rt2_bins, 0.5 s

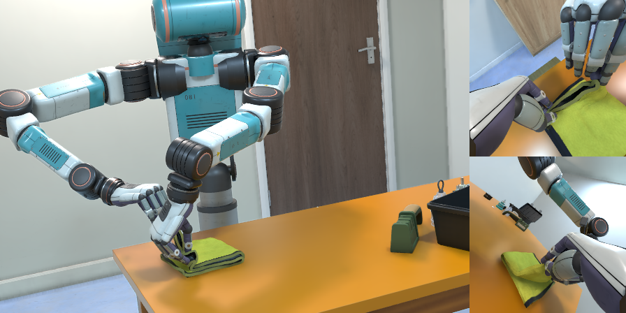R 506 -100 80, 27 51 -82, 38 72 58, 0, tips 13 57 118, 23 60 122, 5 43 120, -12 48 120, -28 50 106. L 607 -67 42, -29 31 -91, -21 90 38, 0, tips 16 -37 123, 22 -53 121, 4 -51 125, -13 -48 119, -27 -50 106. Camera 1951 49 507, -98 1 -20, 3 99 -10

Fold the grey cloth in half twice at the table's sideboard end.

0 125 129 129 128 128 128 255 128 128 128 128 128 128 128 128 128 128 128 128 128 128 128 127 134 137 118 115 135 255 128 128 128 128 128 128 128 128 128 128 128 128 128 128 128
